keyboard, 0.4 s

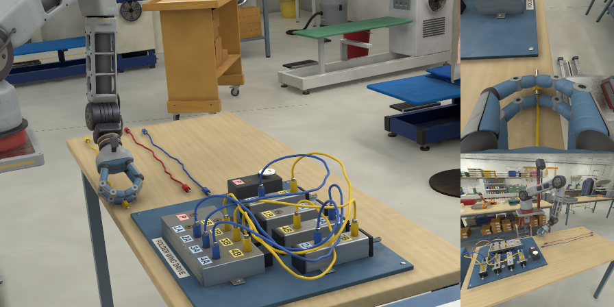R -309 655 1674, 24 68 -69, -94 -1 -34, 0, tips 18 -7 132, 18 5 133, -18 8 132, -18 -8 132. Base. Camera 661, -2 31 95, 100 7 0

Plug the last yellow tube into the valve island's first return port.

> r35 thumb 0 9 -8 index 0 -14 -12 middle 0 -16 -11 ring 0 16 -11
